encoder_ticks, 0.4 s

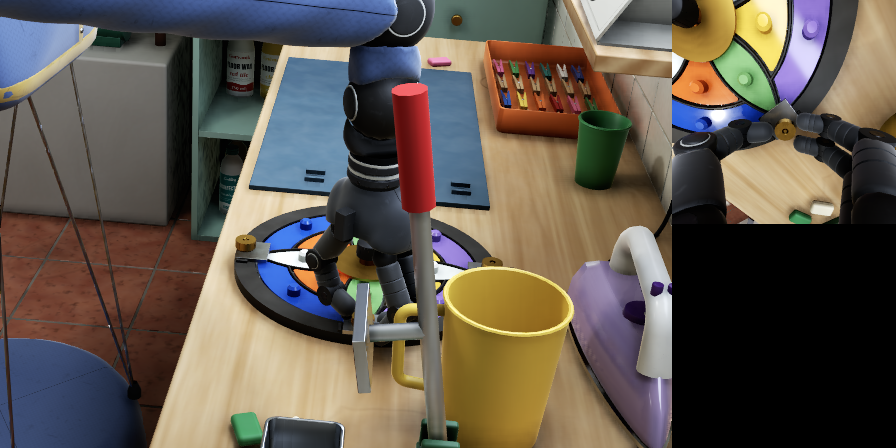R joints 104 62 -109 94 -83 6 156, 746 -547 863, -1 0 -100, 83 -56 -1, 25, tips 0 -24 159, 15 23 160, -15 23 160. Torso joints 611. Base. Camera 869 -1579 1522, -14 88 -46, 98 19 7
3231,2758,808,3121,1103,2115,3817,25,0,-24,159,15,23,160,-15,23,160,611,0,0,2048

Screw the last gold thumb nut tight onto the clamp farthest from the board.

3280,2752,759,3126,1111,2137,3823,57,0,-40,168,15,46,176,-15,46,176,611,0,0,2048
